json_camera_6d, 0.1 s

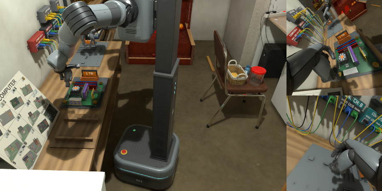R -406 -374 1769, -11 88 47, -97 -18 13, 20, tips 17 28 124, 25 65 125, 6 65 124, -13 40 66. L -398 -65 1290, 0 80 60, 21 58 -78, 16, tips 17 -24 108, 26 -69 109, 6 -44 75, -13 -40 66. Base. Camera 872, 0 -80 -60
{"right": {"position": [-0.406, -0.374, 1.769], "rotation": [-0.196, 0.442, -0.875, -0.975, -0.184, 0.125], "gripper": 0.020, "thumb": [0.017, 0.028, 0.124], "index": [0.025, 0.065, 0.125], "middle": [0.006, 0.065, 0.124], "ring": [-0.013, 0.040, 0.066]}, "left": {"position": [-0.398, -0.065, 1.290], "rotation": [0.977, -0.129, 0.171, 0.214, 0.582, -0.785], "gripper": 0.016, "thumb": [0.017, -0.024, 0.108], "index": [0.026, -0.069, 0.109], "middle": [0.006, -0.044, 0.075], "ring": [-0.013, -0.040, 0.066]}, "base": [0.000, 0.000, 0.000]}

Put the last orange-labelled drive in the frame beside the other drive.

{"right": {"position": [-0.412, -0.389, 1.791], "rotation": [-0.353, 0.415, -0.838, -0.927, -0.279, 0.252], "gripper": 0.020, "thumb": [0.017, 0.028, 0.124], "index": [0.025, 0.065, 0.125], "middle": [0.006, 0.065, 0.124], "ring": [-0.013, 0.040, 0.067]}, "left": {"position": [-0.398, -0.065, 1.290], "rotation": [0.977, -0.129, 0.171, 0.214, 0.582, -0.785], "gripper": 0.016, "thumb": [0.017, -0.024, 0.108], "index": [0.026, -0.069, 0.109], "middle": [0.006, -0.044, 0.074], "ring": [-0.013, -0.040, 0.066]}, "base": [0.000, 0.000, 0.000]}
